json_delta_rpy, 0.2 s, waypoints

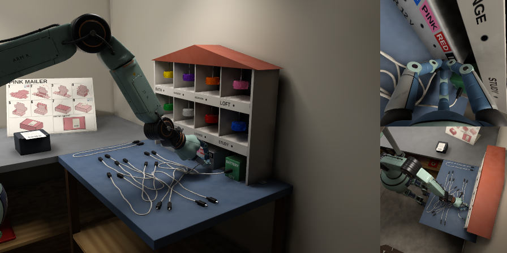R 720 -85 45, 82 4 -58, 33 -85 41, 2, tips 0 -11 145, 2 1 144, -11 7 144. Base. Camera -17 -975 454, 58 78 -24, 80 -59 1

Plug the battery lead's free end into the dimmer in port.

{"arm": {"position": {"x": 5.4, "y": 0.1, "z": -4.2}, "rotation": {"roll": -0.1, "pitch": 0.1, "yaw": -0.9}, "grip": 0.03, "thumb": {"thumb_x": 0.0, "thumb_y": 16.4, "thumb_z": -9.1}, "index": {"index_x": -15.3, "index_y": -8.2, "index_z": -11.8}, "middle": {"middle_x": 19.9, "middle_y": -12.0, "middle_z": -11.7}}, "base": {"forward": 0.7, "left": 0.0, "turn_left": 0.0}}
